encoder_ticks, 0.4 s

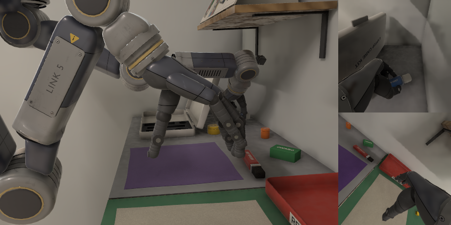R joints -33 30 28 122 -16 -110 -8, 449 -159 133, 0 0 -100, 100 0 0, 96, tips 15 -12 123, 21 106 124, 4 106 125, -13 107 122, -28 104 102. L joints -1 69 20 19 -63 -85 130, 682 385 42, 37 23 -90, 54 -84 0, 14, tips 15 -26 124, 15 -65 125, 6 -45 63, -10 -42 56, -22 -41 51. Torso joints 550. Base. Camera 396 -544 274, 5 97 -22, 100 -6 -5
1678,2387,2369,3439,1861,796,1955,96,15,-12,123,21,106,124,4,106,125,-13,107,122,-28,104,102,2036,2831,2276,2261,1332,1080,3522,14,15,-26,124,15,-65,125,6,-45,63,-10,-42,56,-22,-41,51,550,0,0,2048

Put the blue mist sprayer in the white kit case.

1678,2389,2368,3440,1860,795,1955,96,15,-12,123,21,106,124,4,106,125,-13,107,122,-28,104,102,1912,2777,2298,2413,1326,1003,3486,0,16,-40,121,17,-51,121,6,-45,63,-10,-43,56,-21,-41,51,549,0,0,2048
